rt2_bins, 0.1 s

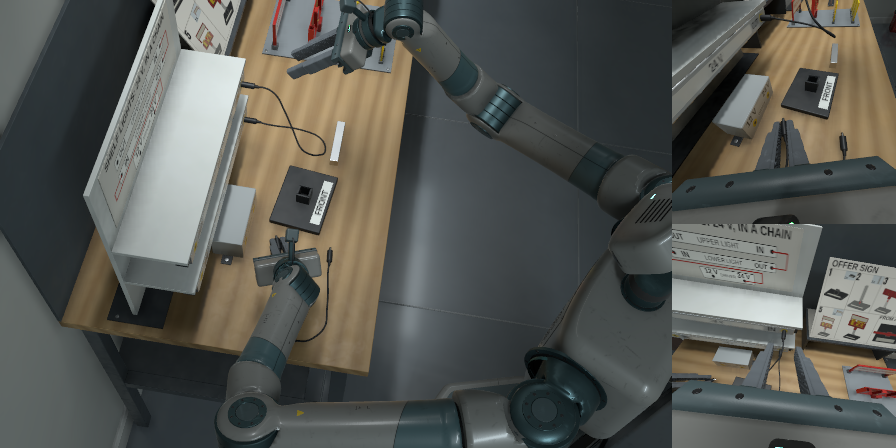R 827 -118 1170, 67 36 -65, 48 -88 0, 38. L 695 105 880, 57 -48 -66, -64 -77 0, 11. Base. Camera 149 732 2371, 28 -43 -86, -79 -61 5

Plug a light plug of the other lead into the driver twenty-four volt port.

0 128 128 128 128 128 128 178 130 126 135 128 129 142 255 128 128 128
